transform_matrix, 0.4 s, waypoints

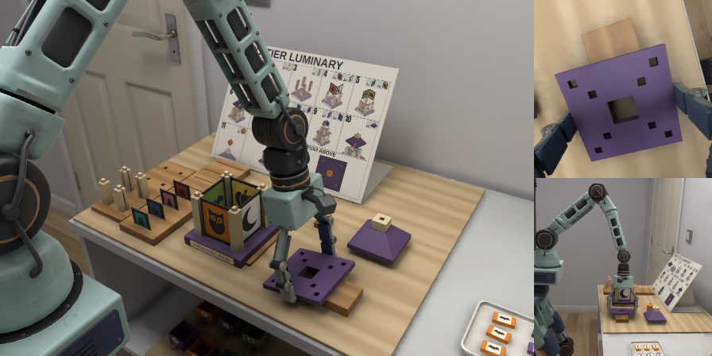R 431 -172 829, -1 -21 -98, -100 4 0, 119. Base. Camera -156 -507 1447, 69 50 -53, 57 -82 -3
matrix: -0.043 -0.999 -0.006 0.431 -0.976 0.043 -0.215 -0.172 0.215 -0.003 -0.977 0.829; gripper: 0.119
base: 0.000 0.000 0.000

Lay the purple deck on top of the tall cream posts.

matrix: -0.029 -1.000 0.001 0.434 -0.986 0.028 -0.162 -0.155 0.162 -0.006 -0.987 0.908; gripper: 0.106
